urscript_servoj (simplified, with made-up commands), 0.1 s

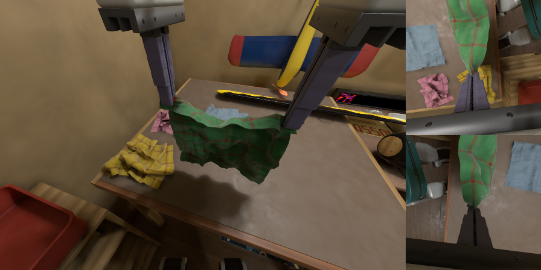R joints 131 39 -88 107 -50 106 2, 333 -153 1087, 1 0 -100, 95 -30 1, 3. L joints 126 21 -89 86 123 -105 -38, 405 73 1086, 0 0 -100, -95 30 0, 3. Torso joints 259. Base. Head 0 45. Camera 151 0 1231, 71 0 -71, 0 -100 0
right: servoj([2.2878, 0.6863, -1.5322, 1.8687, -0.8804, 1.8531, 0.0303])
right: rq_move(250)
left: servoj([2.1976, 0.3745, -1.5592, 1.5096, 2.1508, -1.8329, -0.6615])
left: rq_move(249)
set_torso([0.259])
set_base([0.000, 0.000, 0.0000])
set_head([0.0024, 0.7857])

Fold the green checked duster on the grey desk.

right: servoj([2.2884, 0.6857, -1.5331, 1.8682, -0.8802, 1.8530, 0.0308])
right: rq_move(255)
left: rq_move(244)
set_base([0.000, 0.000, 0.0004])
set_head([0.0048, 0.7855])
